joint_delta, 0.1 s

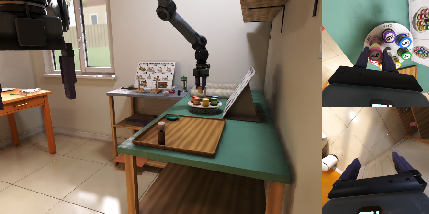R joints 6 2 21 93 -2 -99 -19, 442 -400 306, 0 0 -100, 0 100 0, 94. L joints -48 29 36 65 -48 -21 -79, -39 617 140, 0 0 -100, 100 -5 0, 38. Torso joints 777. Base. Camera 834 -465 374, -74 62 -26, 65 76 -2

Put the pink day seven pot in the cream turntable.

L536507471439525518472463 B500500500
